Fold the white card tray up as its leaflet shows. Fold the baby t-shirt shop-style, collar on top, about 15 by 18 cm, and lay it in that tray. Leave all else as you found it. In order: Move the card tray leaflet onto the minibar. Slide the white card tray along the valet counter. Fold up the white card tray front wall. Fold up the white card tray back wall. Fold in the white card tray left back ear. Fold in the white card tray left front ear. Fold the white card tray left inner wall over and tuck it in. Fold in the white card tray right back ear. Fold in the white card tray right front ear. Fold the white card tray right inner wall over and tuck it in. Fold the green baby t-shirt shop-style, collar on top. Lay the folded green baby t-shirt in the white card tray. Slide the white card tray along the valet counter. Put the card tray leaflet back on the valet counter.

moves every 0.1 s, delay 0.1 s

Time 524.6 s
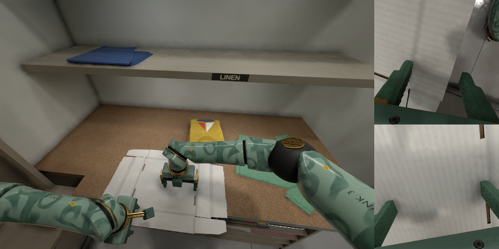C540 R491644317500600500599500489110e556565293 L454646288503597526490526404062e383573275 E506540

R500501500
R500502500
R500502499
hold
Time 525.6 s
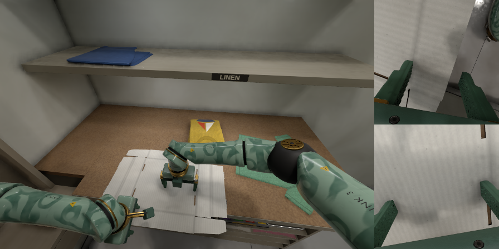C540 R491645317500600500599501489109e555565293 L454646288503597526490526404062e383573275 E506540

L501499508
L501499509
L501499507
L500497504
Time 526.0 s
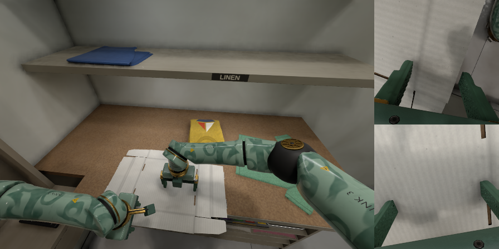C540 R491645317500600500599501489109e555565293 L454645291503597526490526404062e383572276 E506540

L500495502
L500493502500500500497
L500492503
L501490504
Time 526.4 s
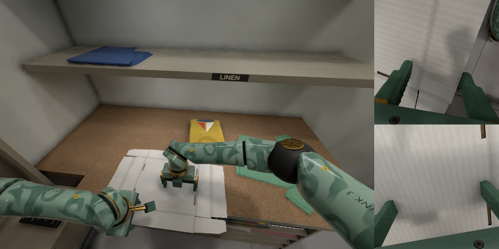C540 R491645318499600500599501488110e555565293 L454644292503597525490525404060e383571277 E506540

L501489505
L502488506
R501504498 L502488507
L502489509
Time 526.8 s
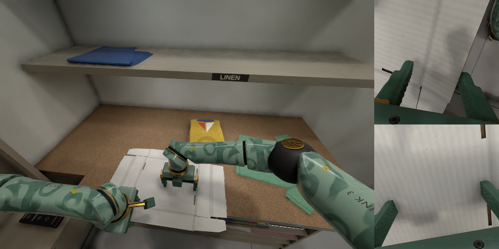C540 R491645318499600501599501488110e556565293 L454640293502597525490525404060e383569278 E506540

R500504497499498499500 L502490509
R500504497 L502493507
hold
hold
